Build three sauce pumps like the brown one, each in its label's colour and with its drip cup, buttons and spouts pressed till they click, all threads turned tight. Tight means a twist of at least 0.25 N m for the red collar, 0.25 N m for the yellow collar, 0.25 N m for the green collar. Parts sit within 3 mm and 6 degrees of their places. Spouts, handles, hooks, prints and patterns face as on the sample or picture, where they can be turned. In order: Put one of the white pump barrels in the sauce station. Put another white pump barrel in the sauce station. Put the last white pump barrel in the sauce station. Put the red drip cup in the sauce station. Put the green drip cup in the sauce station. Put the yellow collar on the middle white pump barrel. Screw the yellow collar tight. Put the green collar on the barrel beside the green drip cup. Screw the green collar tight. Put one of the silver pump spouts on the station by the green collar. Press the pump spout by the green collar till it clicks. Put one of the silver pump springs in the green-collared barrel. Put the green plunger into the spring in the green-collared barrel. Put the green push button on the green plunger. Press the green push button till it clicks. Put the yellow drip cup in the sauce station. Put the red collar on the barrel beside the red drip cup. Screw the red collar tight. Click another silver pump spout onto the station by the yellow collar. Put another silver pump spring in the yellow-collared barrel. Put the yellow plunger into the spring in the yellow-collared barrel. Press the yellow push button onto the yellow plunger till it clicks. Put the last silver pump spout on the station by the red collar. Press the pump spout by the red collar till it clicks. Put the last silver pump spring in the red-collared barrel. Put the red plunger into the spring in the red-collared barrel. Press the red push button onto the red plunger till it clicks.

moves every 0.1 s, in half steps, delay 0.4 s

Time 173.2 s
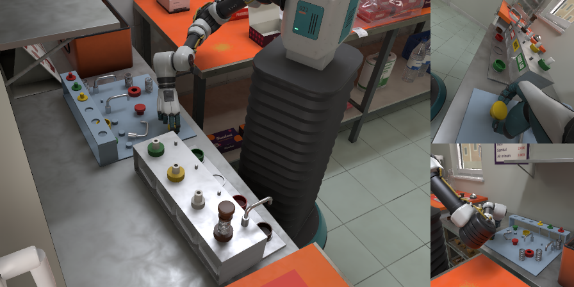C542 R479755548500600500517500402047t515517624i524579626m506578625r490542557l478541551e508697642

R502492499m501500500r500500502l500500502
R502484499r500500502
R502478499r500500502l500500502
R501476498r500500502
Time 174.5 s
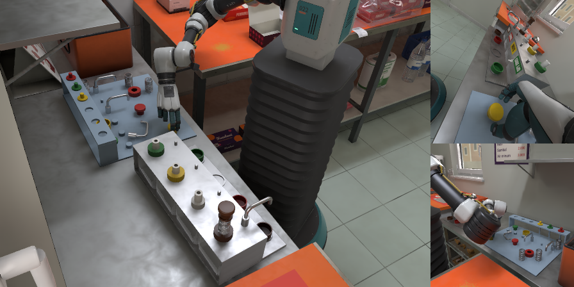C542 R478750548499600500517500401049t515515625i524579626m507579625r490540566l479539560e505692644

R458486485496506537500t500504500i500496500m500497500r500500501l500500501
R465492487494504537500t500505499i500496500m500498500r500500499l500501500
R470498488493504535500t501511498i499493499m500494499r500500497l501501498
R474502489495506535500t500499500i500501500m500499500r500500501l501500500
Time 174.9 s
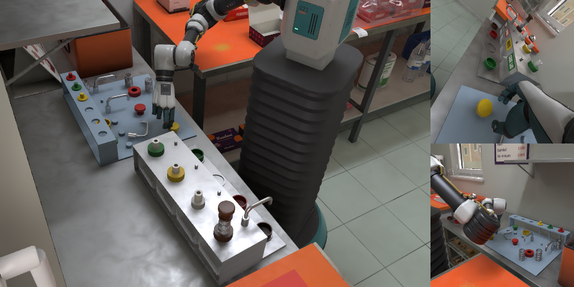C542 R470746546483598499514501401037t515520625i524573626m507573625r490540566l479539559e506695642

R476504488498506536500r500500501
R471506487498506536500t499493501
R463510486498508536500i500501500
R456518485498508536500
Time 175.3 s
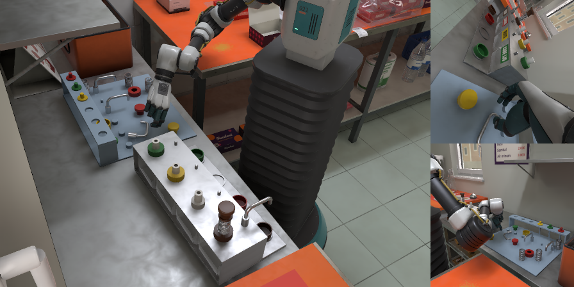C542 R461745543459591495510500401022t516530623i523567625m506568624r490540564l479540558e515704638

R454522486499506534500
R464524490499504527500
R473522491500502521500
R486512496
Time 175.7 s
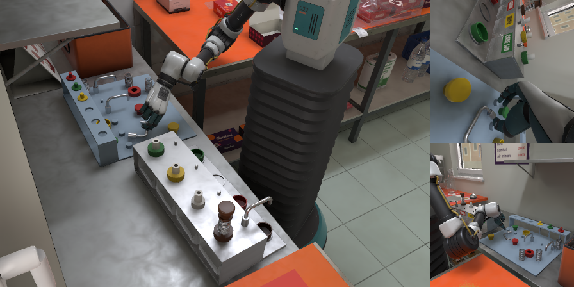C542 R454747541438578496505499400032t515523624i524571625m506570625r490540566l479539559e526714630

R495502497499500504500
hold
hold
R504512499
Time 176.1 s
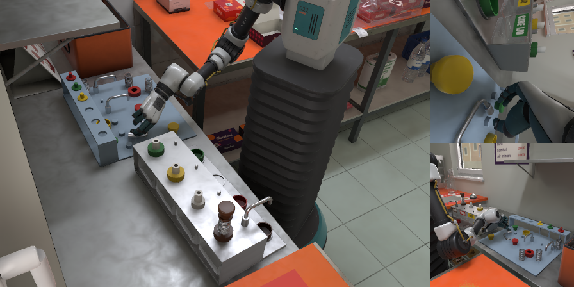C542 R446752539425566497503500400032t515523624i524571625m506570625r490540566l479539559e531718624

R504526499502500499500t500505500i500495500m500496500
R504532499
R502524499t500505500i500495500m500496500
R502512499t500504500i500495500m500496500
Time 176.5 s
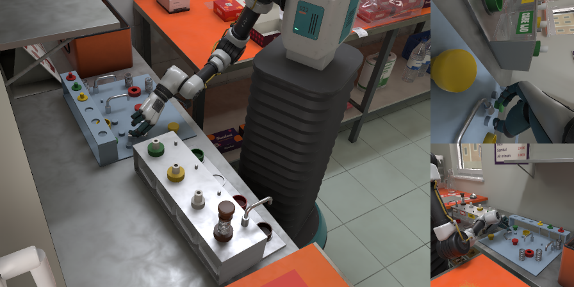C542 R446752539425566497503499400032t515523624i524571625m506570625r490540566l479539559e531718624

Rt500504500i500495500m500496500
Rt500504500i500495500m500496500
Rt500504500i500494499m500496500
R500500500t500499500i500498499m500496500
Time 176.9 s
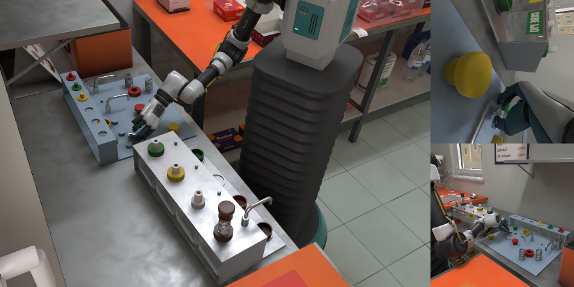C542 R446758539425566498503500400022t515528624i524565625m506566625r490540566l479539559e533719622

Rm500496501
Rt500502499i500498499m500501500
Rt501511497i499494498m500498498r500500499l500500499
Rt502519494i499490497m499494496r500500497l500500497
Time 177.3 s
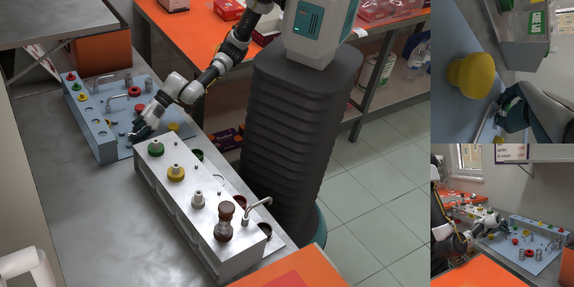C542 R446758539425566497503500400015t515531625i524562626m506561625r490540566l479539559e533719622

Rt502523492i498487496m499491496
Rt503521493i498487496r500500497l501500497
R502490499499502498500m500491496r500500497
R501476498498504494500l501501498
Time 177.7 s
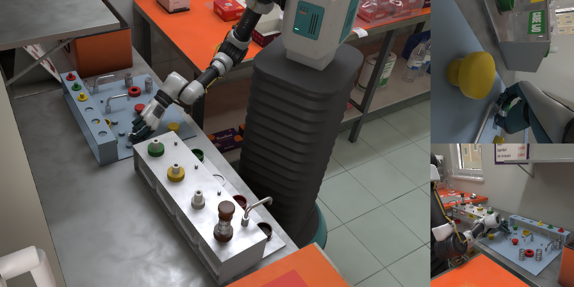C542 R446758539425566497503500400013t515533624i524562625m506559624r490540565l479539559e533719622

R501462496494506487500t502516494i498488496m500492496r500500497l500500498
R502460491489510476500t502513496i498490497m500494497l500500498
R502464491487514468500r500501497l500500498
R502470491486516466500l500501498
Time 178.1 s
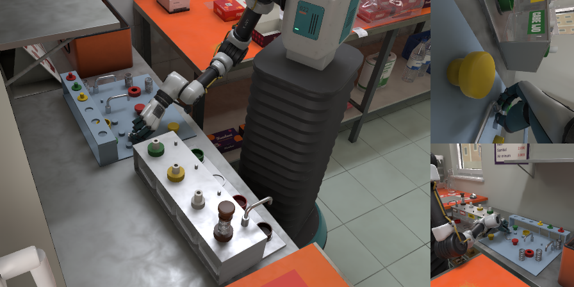C542 R446757539425567498502499400011t515534624i524562625m506559625r490540561l479539555e532719623

R504474493484516467500
R504474491482516468500
R504474491480516468500m499495498r500501499l500501499
R504476493480516468500
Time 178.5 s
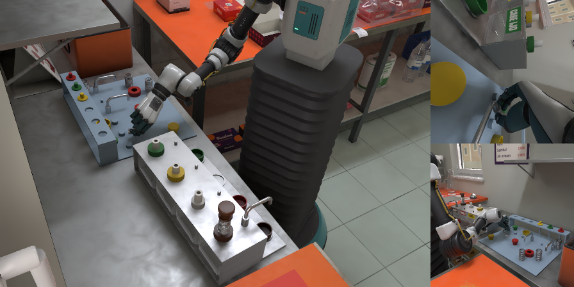C542 R447751538438578498494492400011t515533624i524561625m506559624r490540558l479540553e525716624

R505478495480516468500
R505480495480516468500r499501499
R504480493479516469500
R504480493479514471500
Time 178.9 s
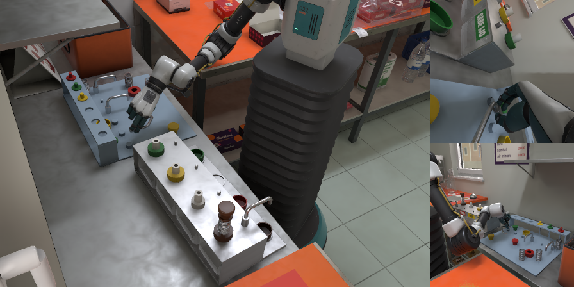C542 R448747536457590493480483403011t515533624i524561625m506558624r490541557l478541551e518712627

R506480492479514471500
R506482492480514468500
R505482490480514468500
R507482490482514468500
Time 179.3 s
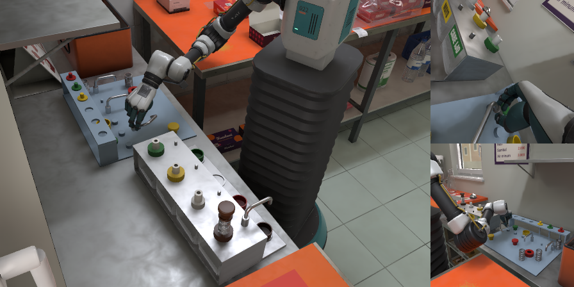C542 R449743534479596482463476410011t515533624i523561625m506558624r490542556l478541551e512707631

R515482485482514466500
R520480482482514466500
R528476473482514468500
R536472467482512468500m500496499r500501500
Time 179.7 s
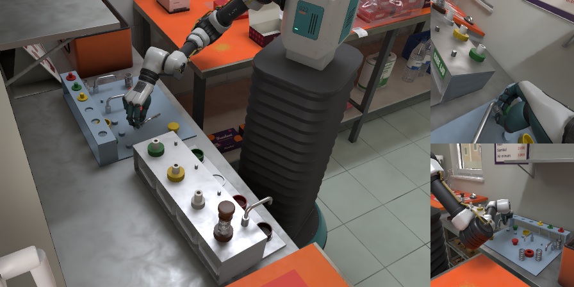C542 R451740533497596472450474417011t514533624i523561625m506558624r490542556l478541551e507702634

R544470458482514468500
R551468452482514468500
R557466446482514468500
R561466443482514468500
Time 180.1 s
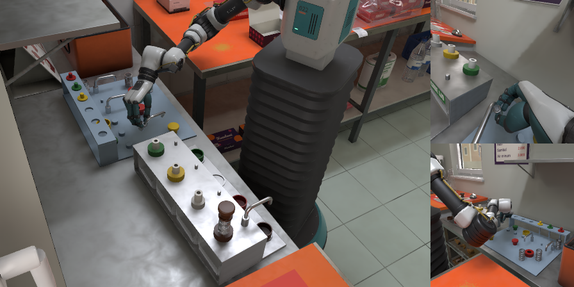C542 R456736528516590460437478426011t514533624i523561625m506558624r490542556l478541551e507701634

R562468441482516468500
R566472440484514467500
R559478446485512471500
R546488458489510476500
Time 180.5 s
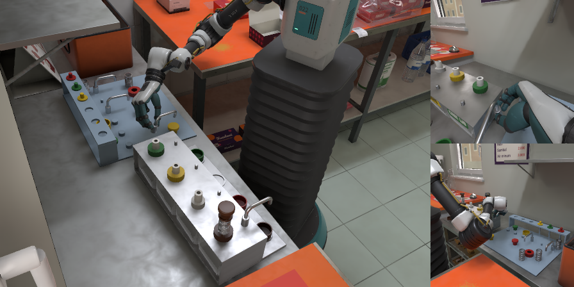C542 R467730518531579447425486435011t514533624i523561625m506558625r490543556l478541551e513709627

R530496473494506485500
R513498488498502492500
R503498497
hold
